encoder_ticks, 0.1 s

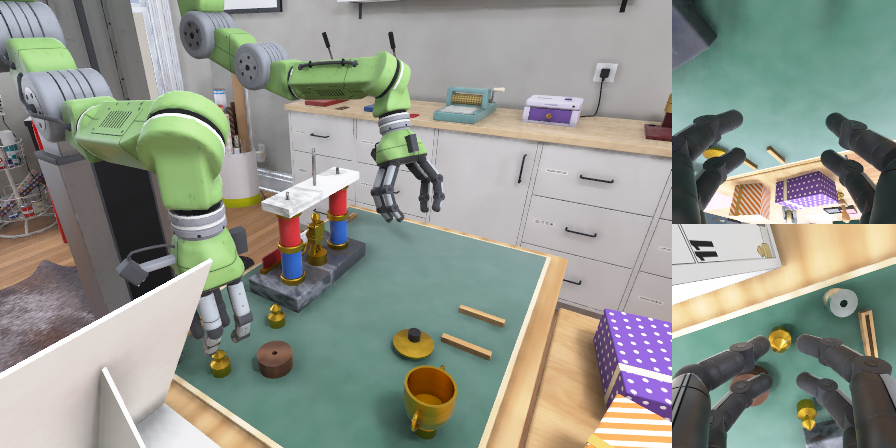R joints 6 16 30 50 39 -119 -129, 580 -254 72, -1 -1 -100, -96 29 1, 21, tips 18 -19 147, 18 18 147, -18 18 147, -18 -18 146. L joints 1 8 49 38 38 -86 -96, 670 151 112, 38 -20 -90, 48 88 0, 68, tips 18 42 146, 18 -42 146, -18 -42 147, -18 42 146. Torso joints 830. Base. Camera 935 -497 424, -50 74 -45, 83 56 -1
2117,2235,2392,2612,2497,694,577,21,18,-19,147,18,18,147,-18,18,147,-18,-18,146,2054,2137,2605,2482,2476,1070,961,68,18,42,146,18,-42,146,-18,-42,147,-18,42,146,830,0,0,2048

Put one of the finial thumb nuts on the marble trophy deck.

2130,2249,2367,2603,2487,734,554,22,18,-19,147,18,19,147,-18,19,147,-18,-19,147,2055,2133,2608,2485,2477,1068,962,68,18,42,146,18,-42,146,-18,-42,147,-18,42,147,830,0,0,2048
